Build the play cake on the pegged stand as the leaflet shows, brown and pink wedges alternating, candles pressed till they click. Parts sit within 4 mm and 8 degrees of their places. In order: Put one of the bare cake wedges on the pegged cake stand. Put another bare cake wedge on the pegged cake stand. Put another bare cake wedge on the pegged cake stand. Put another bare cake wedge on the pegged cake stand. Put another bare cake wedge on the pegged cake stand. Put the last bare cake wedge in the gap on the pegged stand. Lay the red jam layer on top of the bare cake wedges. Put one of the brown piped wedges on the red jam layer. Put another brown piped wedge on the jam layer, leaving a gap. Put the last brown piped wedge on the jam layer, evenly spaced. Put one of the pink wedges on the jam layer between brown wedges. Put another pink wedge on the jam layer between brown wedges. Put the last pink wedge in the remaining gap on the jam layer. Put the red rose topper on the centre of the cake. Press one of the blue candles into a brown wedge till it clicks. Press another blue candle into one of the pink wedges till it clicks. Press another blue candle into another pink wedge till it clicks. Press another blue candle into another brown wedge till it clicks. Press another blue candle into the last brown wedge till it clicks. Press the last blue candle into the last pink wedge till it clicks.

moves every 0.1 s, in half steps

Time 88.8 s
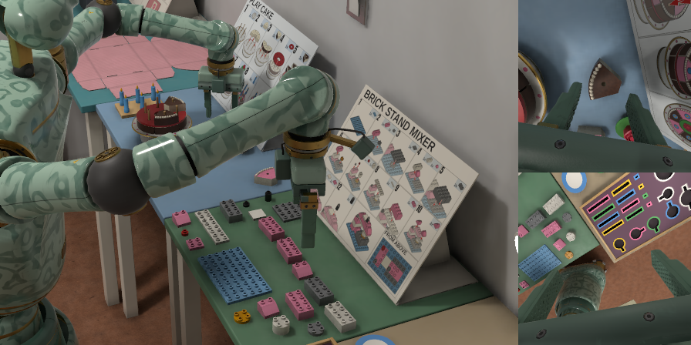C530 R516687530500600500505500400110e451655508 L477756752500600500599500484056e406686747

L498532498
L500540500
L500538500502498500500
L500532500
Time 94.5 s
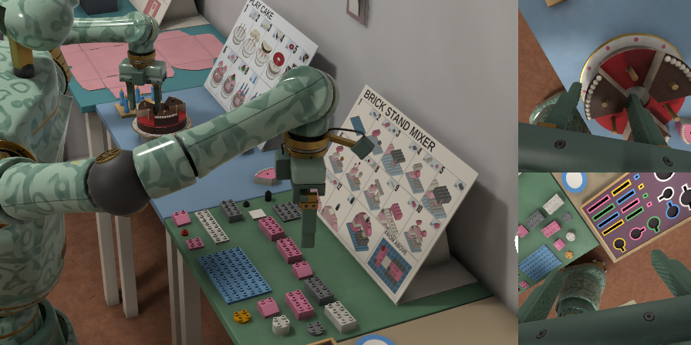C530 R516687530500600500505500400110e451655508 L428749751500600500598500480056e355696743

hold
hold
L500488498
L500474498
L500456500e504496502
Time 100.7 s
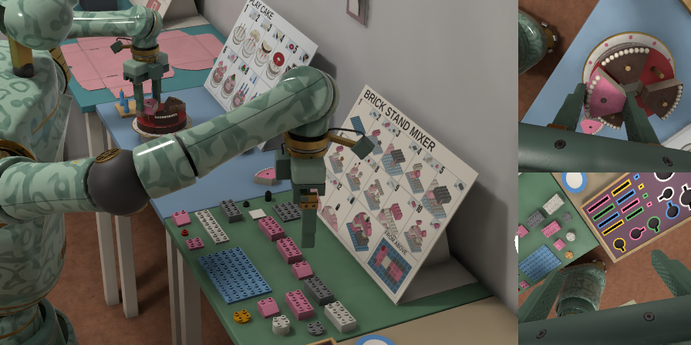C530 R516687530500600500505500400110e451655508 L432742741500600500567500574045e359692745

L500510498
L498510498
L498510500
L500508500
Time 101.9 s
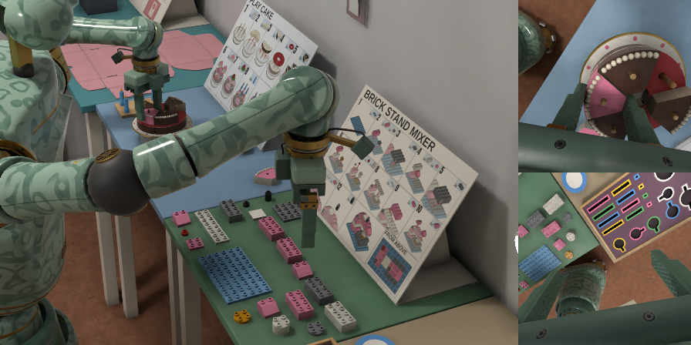C530 R516687530500600500505500400110e451655508 L432749741500600500567500574045e359693745

hold
L498500500
hold
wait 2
L500492500e500506500
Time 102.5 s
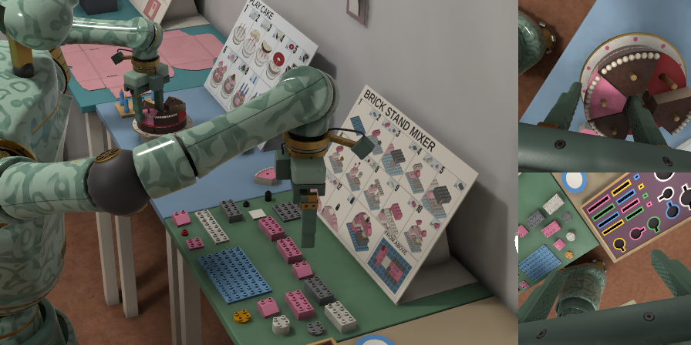C530 R516687530500600500505500400110e451655508 L431749741500600500567500574056e359693744

L500480500e500504498
L500462500e502496500
L500452498e504490502
L503460494500504500500
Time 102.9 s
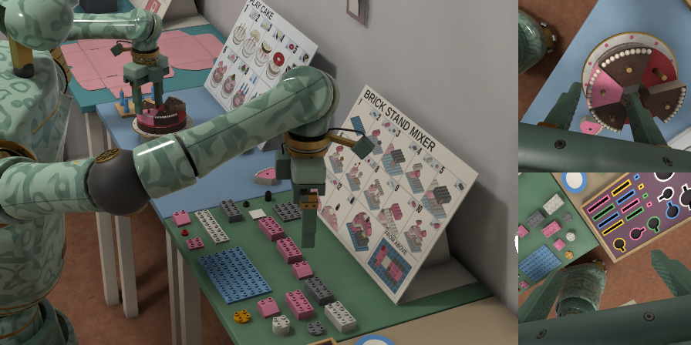C530 R516687530500600500505500400110e451655508 L432742741500600500567500574056e359693745

L512476486500508500500
L533490472500520500500
L551496454500534500500
L567504436500546500500
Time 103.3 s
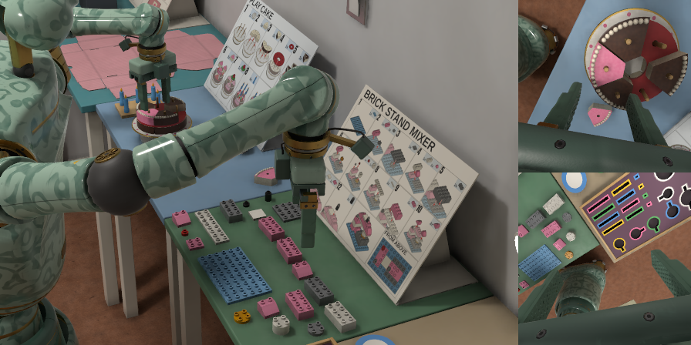C530 R516687530500600500505500400110e451655508 L436739736500600500574500567056e366690747

L576514428500552500500
L574534431500552500500
L565552440500544500500
L545560458500530498500
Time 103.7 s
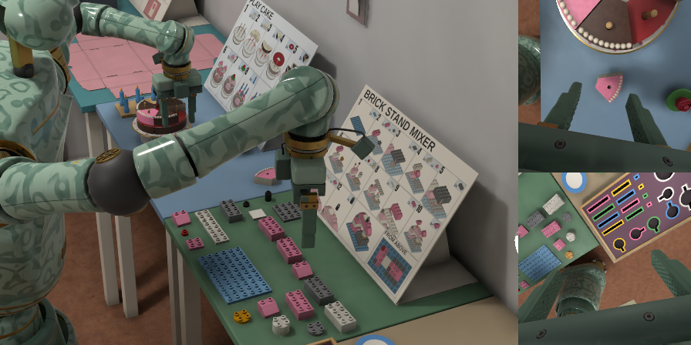C530 R516687530500600500505500400110e451655508 L453746720499600500594501533056e387686750

L525558477500518498500
L509540491
L502522498500502498500
hold
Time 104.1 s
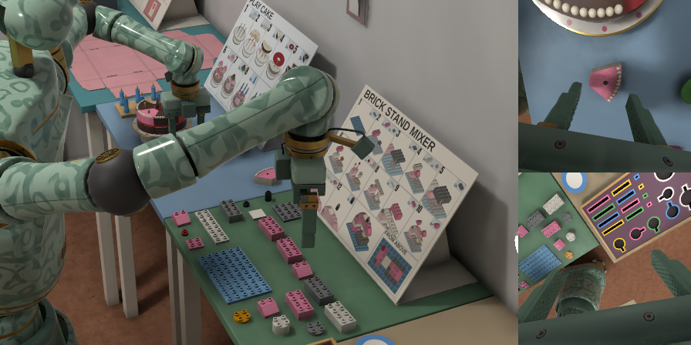C530 R516687530500600500505500400110e451655508 L457755717499600500597501525056e393686749

hold
hold
L500508502
L500520502
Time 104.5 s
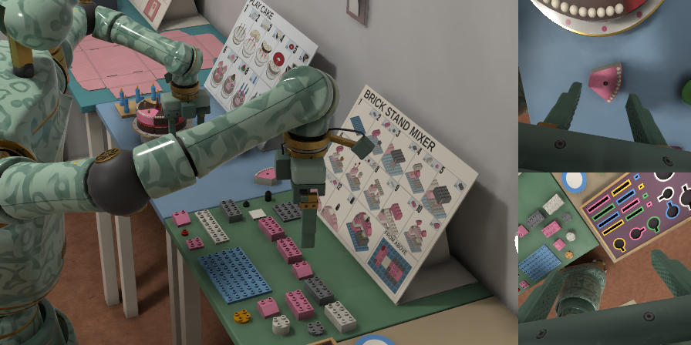C530 R516687530500600500505500400110e451655508 L457756717500600500597500525056e393686749

L498532502
L498538502
L498538500
L498534500
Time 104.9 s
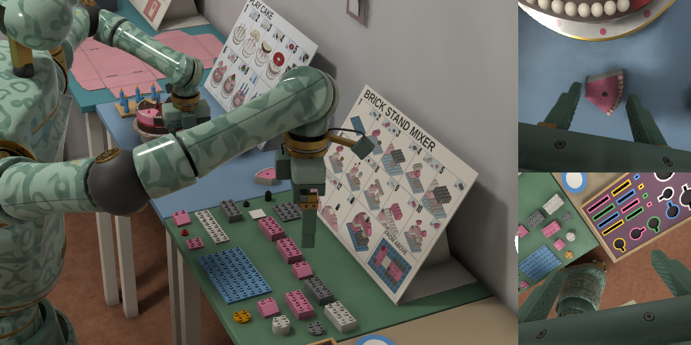C530 R516687530500600500505500400110e451655508 L457763717500600500597500525056e395687749

L500520500
L500508500500500498484
L500498500
hold
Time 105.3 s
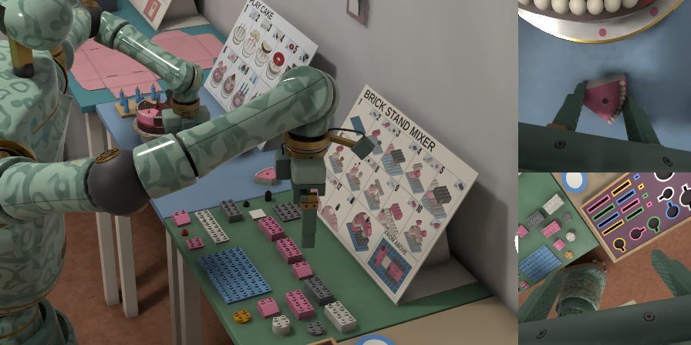C530 R516687530500600500505500400110e451655508 L457767717500600500597500525045e395688749

hold
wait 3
L498490500
L498478500
L498454498
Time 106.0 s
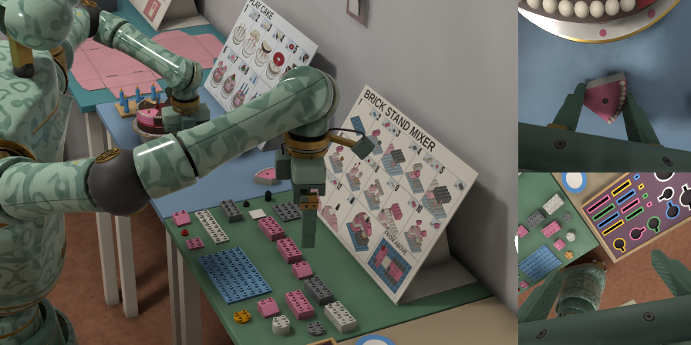C530 R516687530500600500505500400110e451655508 L457765718500600500597500525045e394687749

L500430498
L498414504500502500500
L495410511500506502500
L490416531500514502500
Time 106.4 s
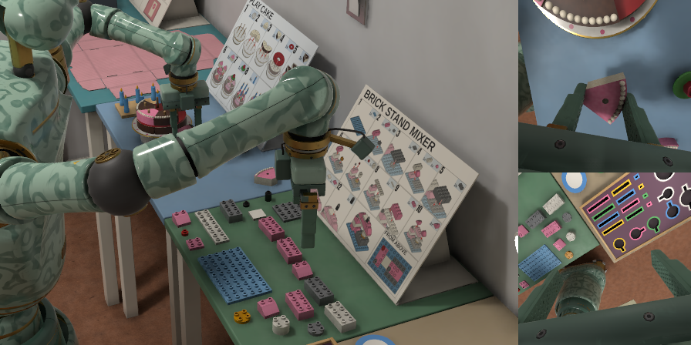C530 R516687530500600500505500400110e451655508 L456748718501600500597499523045e390686749

L482430554500524502500
L476456581500536500500
Re500500498 L471480598500544500500e447518498
L471498596500544500500
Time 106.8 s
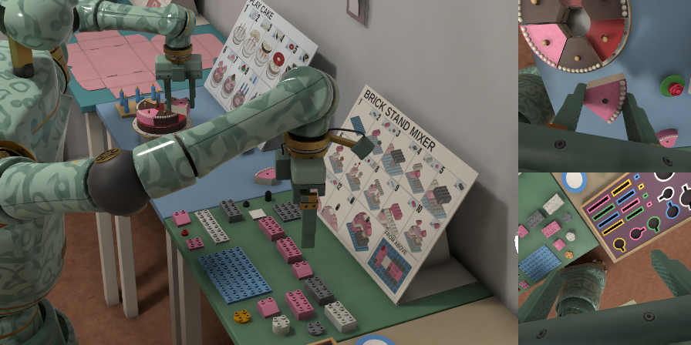C530 R516687530500600500505500400110e451655508 L452738734500600499600500499045e380687749

L475508580502536500500
L482508552502524500500
L491504527502512500500
L497502510
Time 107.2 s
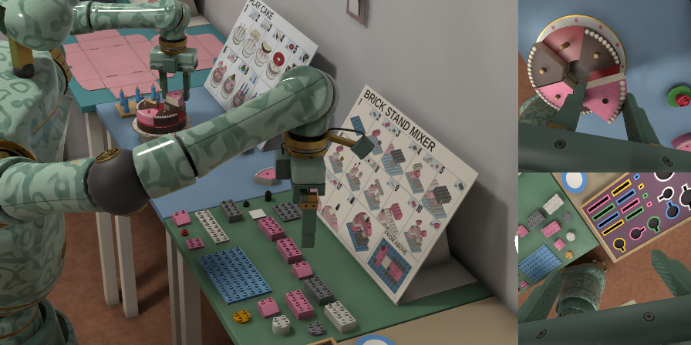C530 R516687530500600500505500400110e451655508 L449739746500600500598499480045e375689749

hold
hold
hold
L500502500500502500500
L500506498
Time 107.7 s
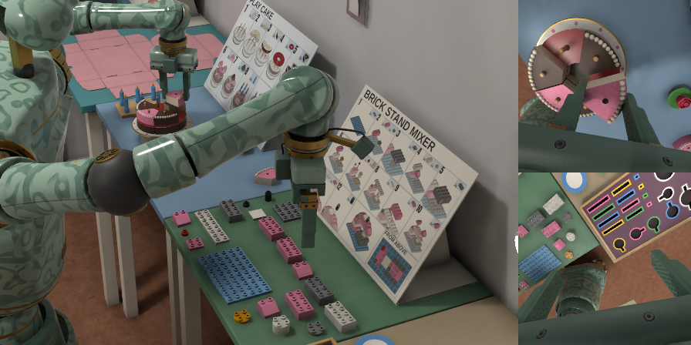C530 R516687530500600500505500400110e451655508 L448739746500600500598500480045e375689749

L500508498
L500508498
L500510500
L498510500
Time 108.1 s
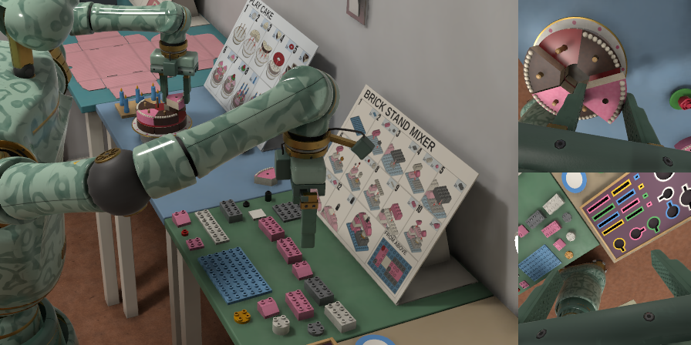C530 R516687530500600500505500400110e451655508 L449742746500600500598500479045e376689749

L498510500
L500508500
L500510500
L500510498
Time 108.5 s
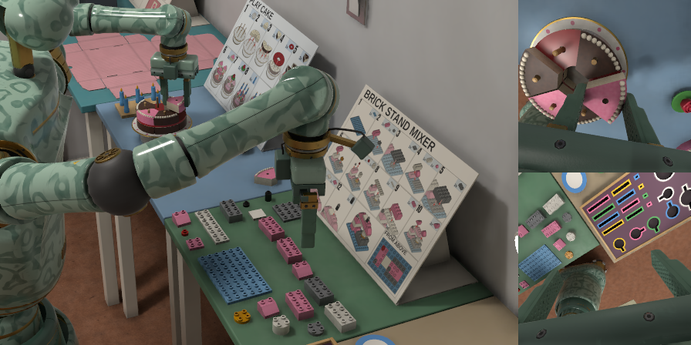C530 R516687530500600500505500400110e451655508 L449744746500600500598500479045e375689749

L500510498
L498508500
L498510500
L500510500
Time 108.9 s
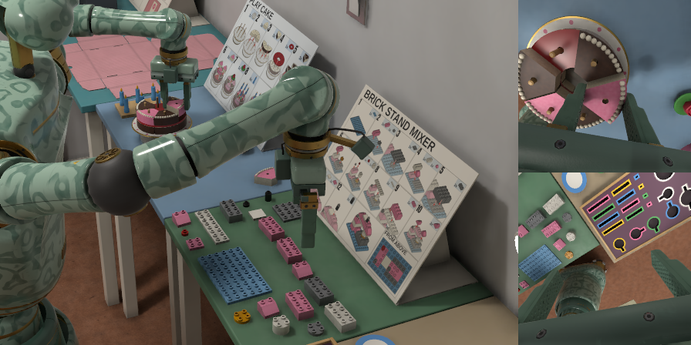C530 R516687530500600500505500400110e451655508 L449746746500600500598500479045e375689749

L500510500
L500510498
L498510498
L498510500
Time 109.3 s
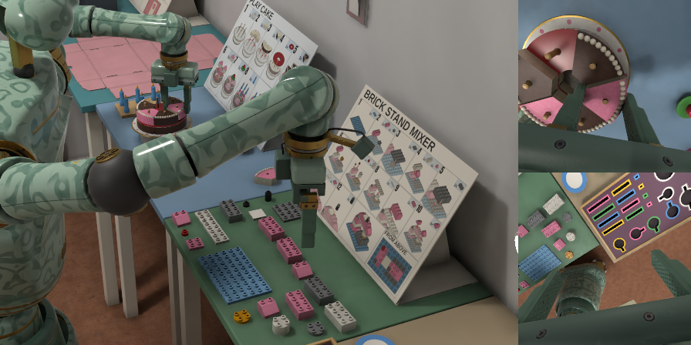C530 R516687530500600500505500400110e451655508 L449748746500600500598500479045e376689749

L500506500500500500511
L500502500
hold
hold
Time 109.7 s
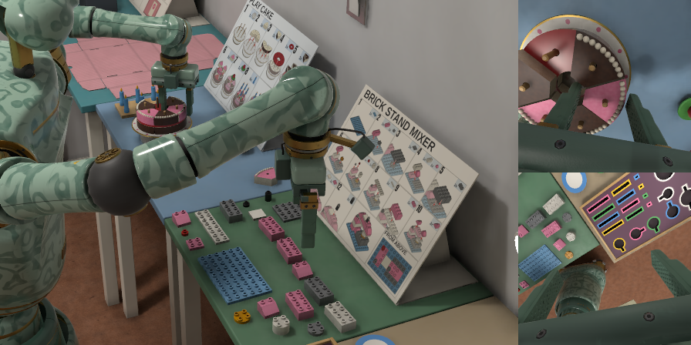C530 R516687530500600500505500400110e451655508 L449750746500600500598500479056e376689749

hold
hold
L500490500
L500476500
L500456498
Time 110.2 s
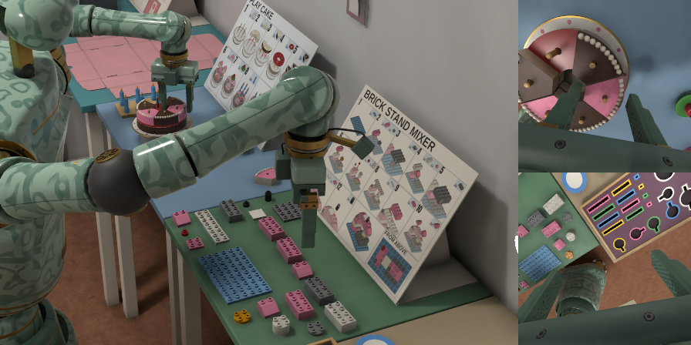C530 R516687530500600500505500400110e451655508 L449746746500600500598500479056e376689749

L500444498
L507454493500502500500
L520474481500506500500
L544490461500514500500
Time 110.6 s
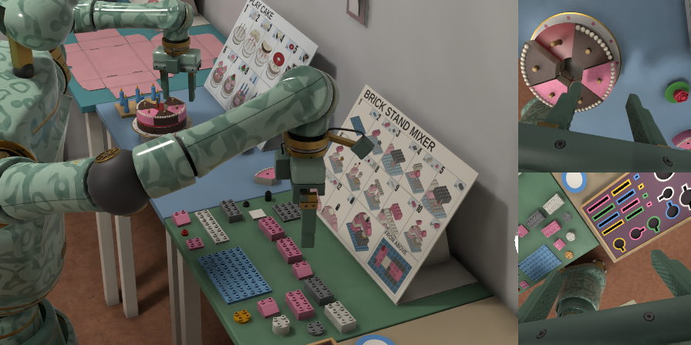C530 R516687530500600500505500400110e451655508 L452738743501600500597500476056e378688749

L563496440500522500500
L580498426500526502500
L587498421500528500500e606470493
L591496417500530500500
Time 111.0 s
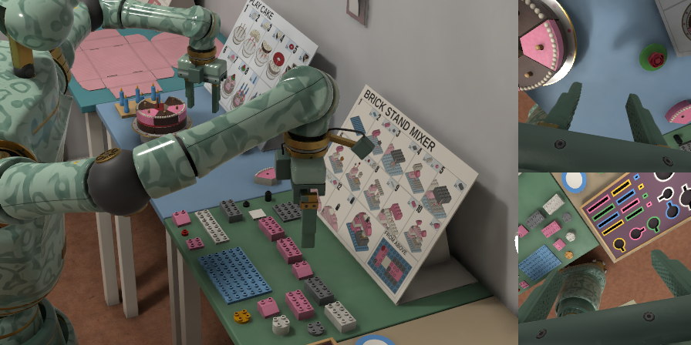C530 R516687530500600500505500400110e451655508 L469738727500600500591501458056e396683749

L591496417500530498500
L591504417500530498500
L593512418500528498500
L593532416500528498500
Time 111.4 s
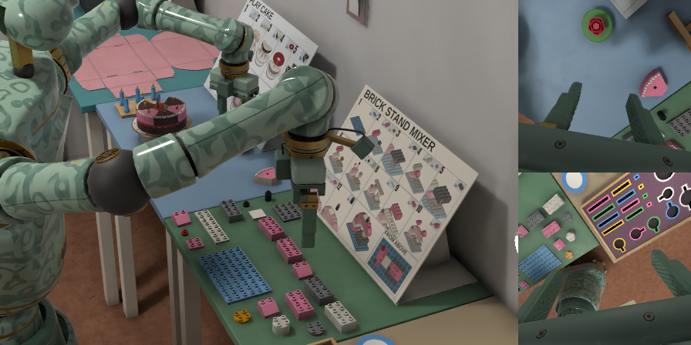C530 R516687530500600500505500400110e451655508 L488740709499600500580501440056e420678741

L591552419500528498500
L582564428500526498500
L567564440500522498500
L544546461500516496500
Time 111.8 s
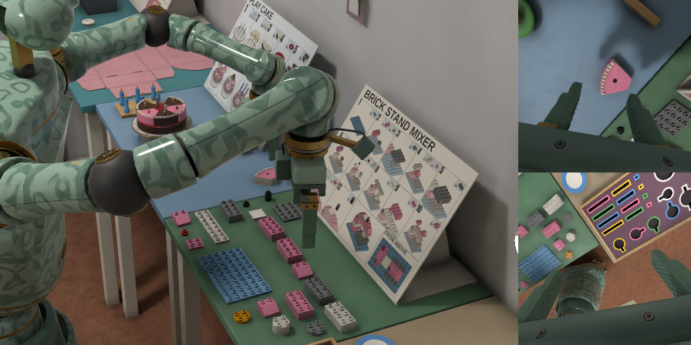C530 R516687530500600500505500400110e451655508 L503752696498600500569501427056e439684728

L524526481500508496500e522508479
L509510495e505498493
hold
hold
hold
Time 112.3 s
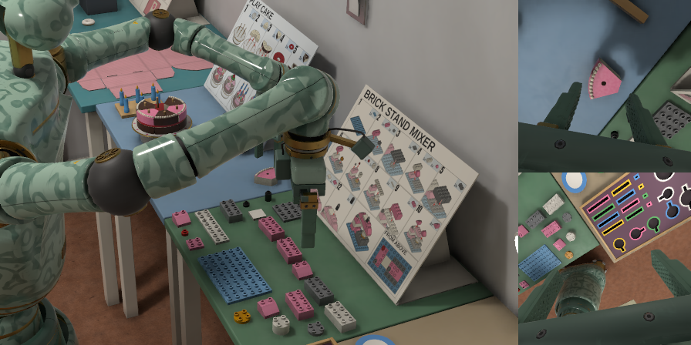C530 R516687530500600500505500400110e451655508 L506756693500600500566500425056e442685725

L498508500
L498520500
L498532500
L500540500
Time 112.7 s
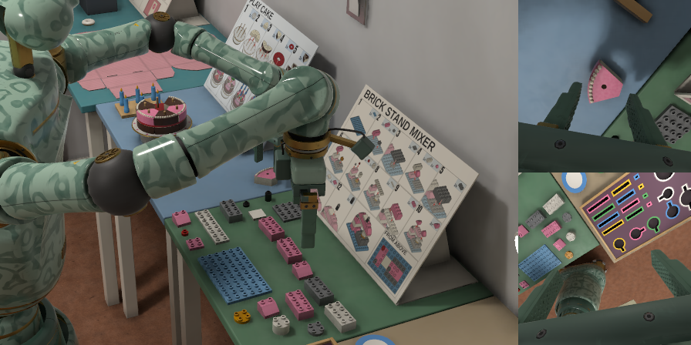C530 R516687530500600500505500400110e451655508 L506760693500600500566500425056e442687725

L500540500
L498534500
L498520500
L500508500502500500484
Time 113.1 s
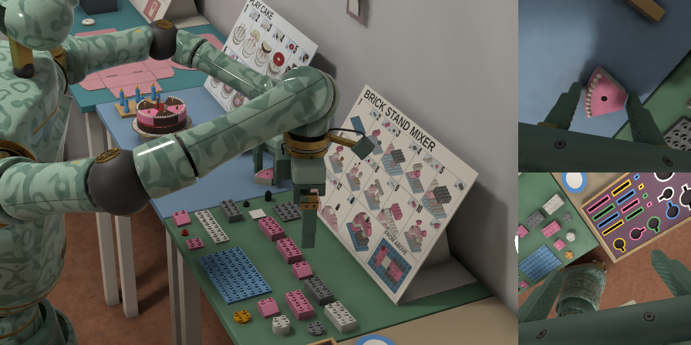C530 R516687530500600500505500400110e451655508 L506767693500600499566500425056e443691724

L500500500
hold
hold
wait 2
L498490500
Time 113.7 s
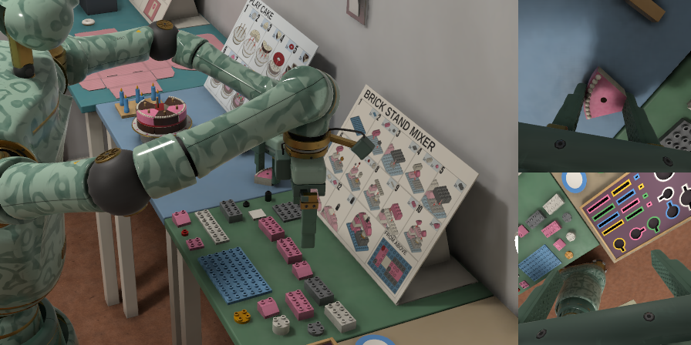C530 R516687530500600500505500400110e451655508 L506767693500600500566500425045e443691724

L498476500
L494450503
L487426510498502500500
L469410526498506500500
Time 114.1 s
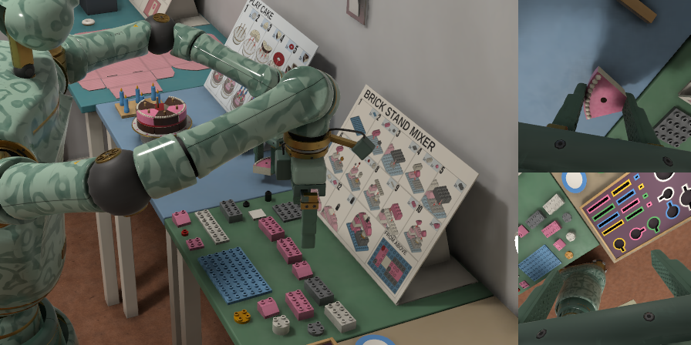C530 R516687530500600500505500400110e451655508 L505758694500600500566500425045e441686726

L449406544500508500500
L429410561500510502500
L414422573498514502500e412468559
L409448579498516502500
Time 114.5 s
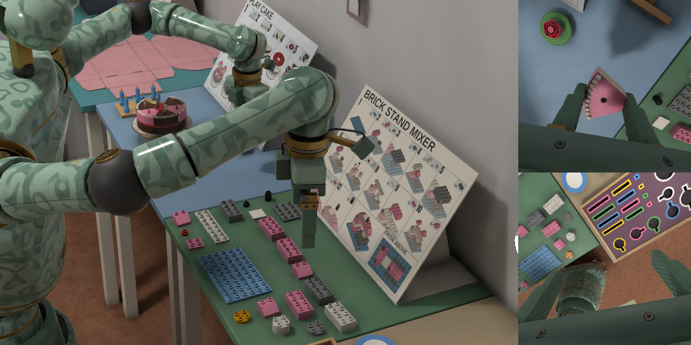C530 R516687530500600500505500400110e451655508 L492739706501600500560499420045e425679738

L407476582500514502500
L409492581500514504500
L409498581500516502500
L409500581500516502500
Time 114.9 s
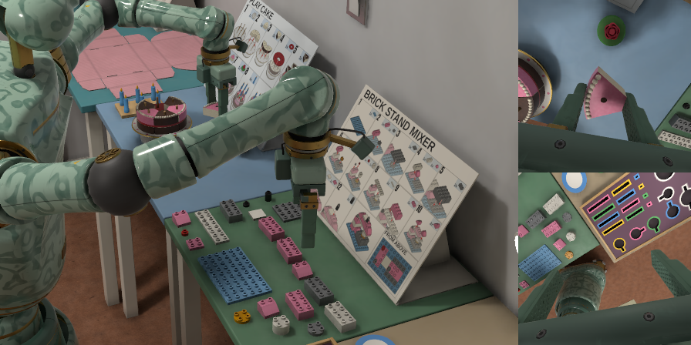C530 R516687530500600500505500400110e451655508 L476736721501600500552499415045e404681747

L407502582500514502500
L409502579500514502500
L409502579500514502500
L409502581500514502500
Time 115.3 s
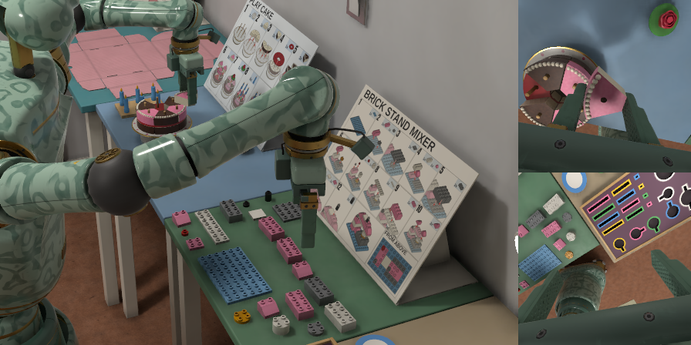C530 R516687530500600500505500400110e451655508 L455736740501600500542500409045e382686749

L411504581500514502500e412526490
L420512572500514500500e424528487
L434518558500512500500e442524487
L456514537e465514492
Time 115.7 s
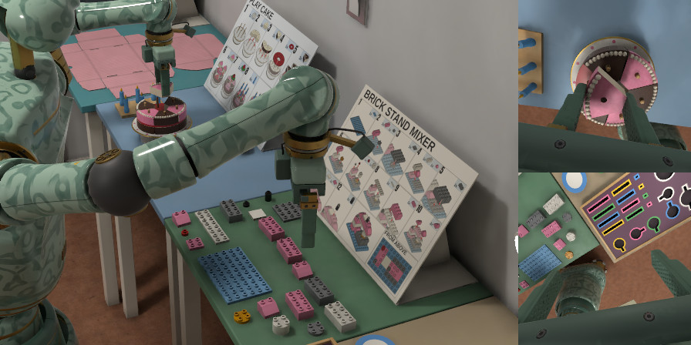C530 R516687530500600500505500400110e451656508 L438738755501600499533499405045e366692747

L476510519e483506496
L491504507500502500500e494502501
Le498502500
hold
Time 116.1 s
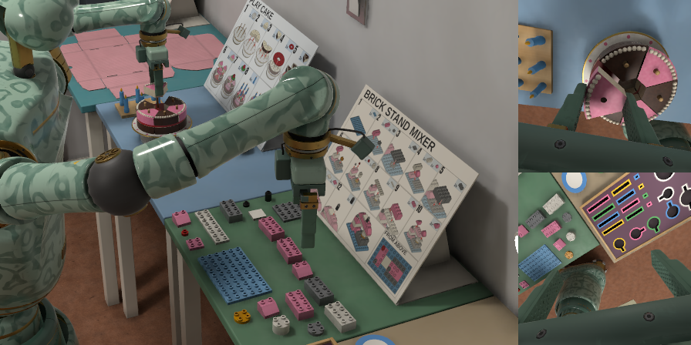C530 R516687530500600500505500400110e451655508 L435739758500600499531499405045e363693746

hold
L500500500
L498504500
L498506500
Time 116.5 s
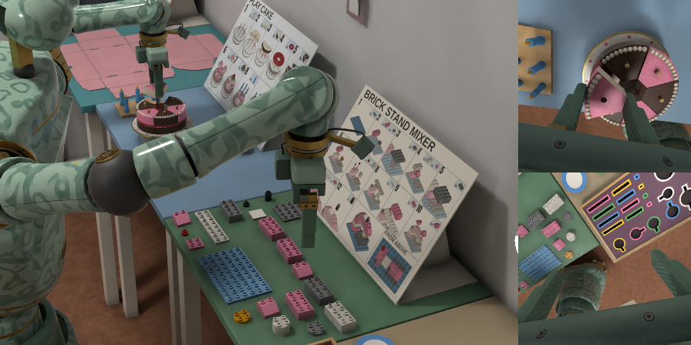C530 R516687530500600500505500400110e451655508 L435740758500600499531499405045e363693746

L498508500
L500510500
L500510500
L500510500
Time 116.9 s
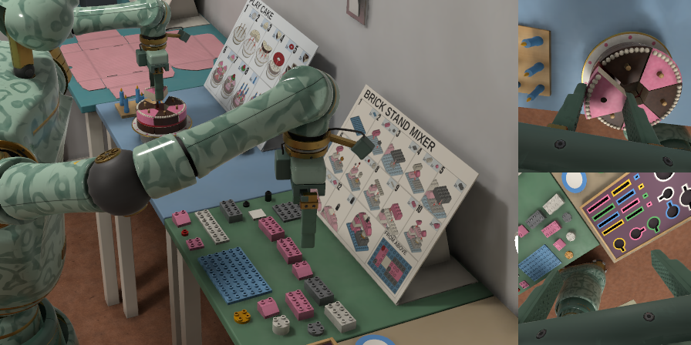C530 R516687530500600500505500400110e451655508 L435742758500600499531499405045e363693746

L498510500
L498510500
L500510498
L500508498
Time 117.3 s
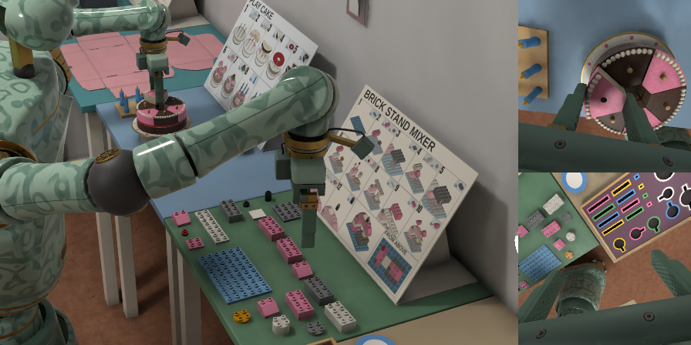C530 R516687530500600500505500400110e451655508 L435745758500600499531499405045e363693746

L500508500
L498510500
L498510500
L498510500
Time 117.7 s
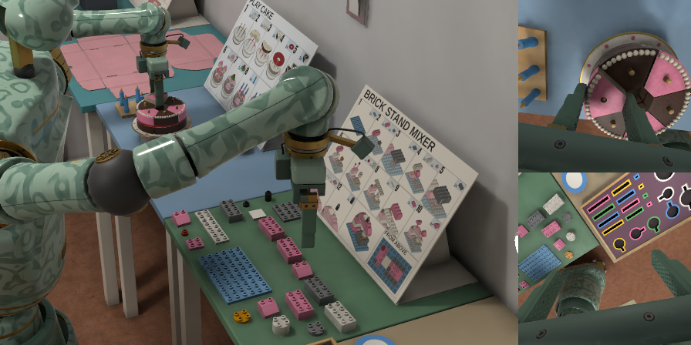C530 R516687530500600500505500400110e451655508 L435746758500600499531499405045e363693746

L500510500
L500510500
L500508500
L500506498500500500511
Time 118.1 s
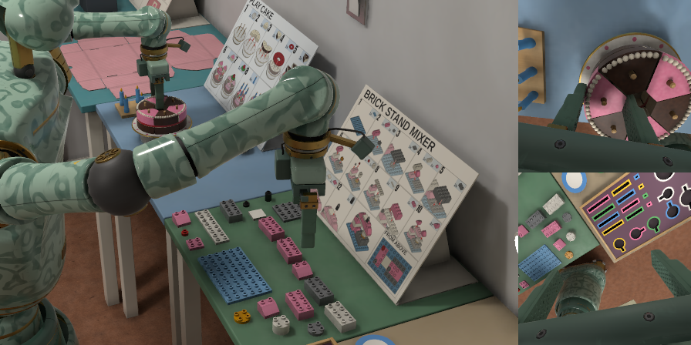C530 R516687530500600500505500400110e451655508 L435749758500600499531499405045e363694746

hold
L498500500
hold
hold
hold
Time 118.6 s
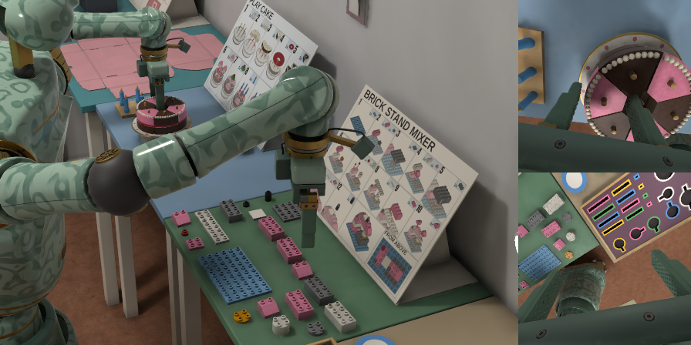C530 R516687530500600500505500400110e451655508 L435749758500600500531499405056e363694746

L500490500
L500478500
L498460500e502500500
L500446498e506498503
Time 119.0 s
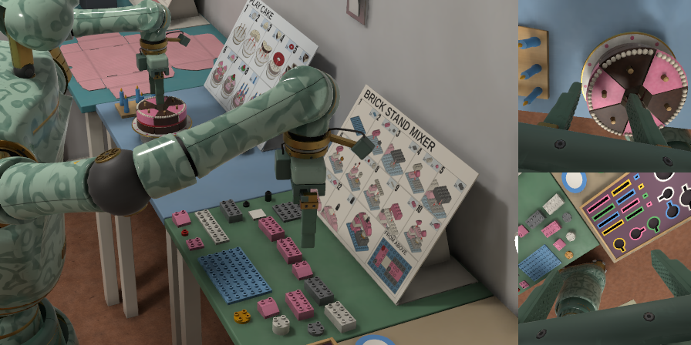C530 R516687530500600500505500400110e451655508 L435743758500600500531499405056e363693746

L507454495500496500500
L521472489500492502482
L546486476500484502500
L570494465500478500500
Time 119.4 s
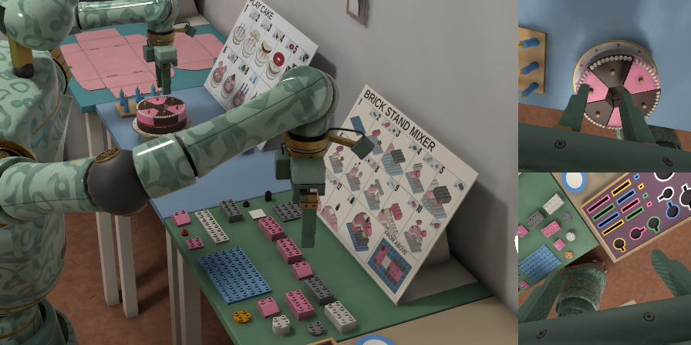C530 R516687530500600500505500400110e451655508 L442738754500600500539500408038e368691747

L591498455500472500500
L603500449500468500500
L606504447502464500500
L606514445502464500500
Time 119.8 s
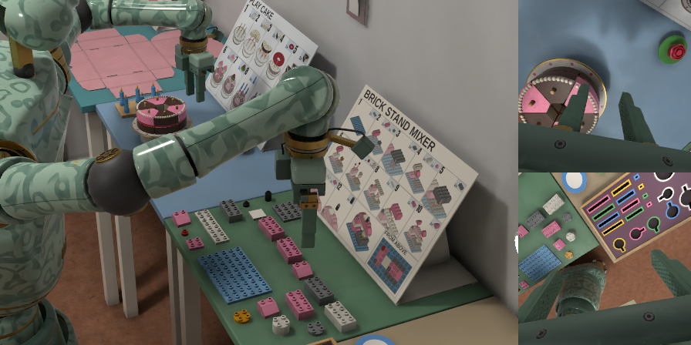C530 R516687530500600500505500400110e451655508 L464739744499600500560501420038e388685750

L606536445500466498500
L607556449500466498500e610488477
L595564454502470498500
L578560462502476498500
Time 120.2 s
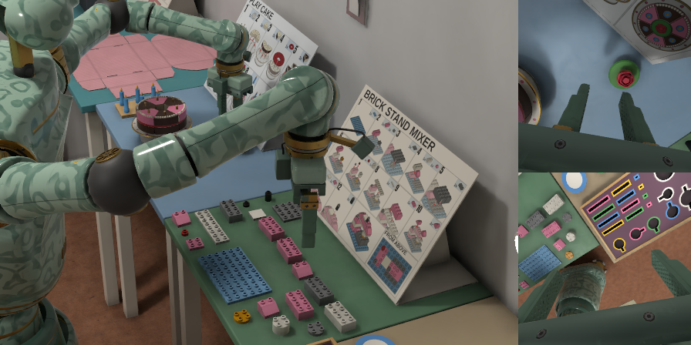C530 R516687530500600500505500400110e451655508 L485751733499600500576501435038e412683745

L548544476500484498500
L525524489500492498500
L510508497502496496500
hold
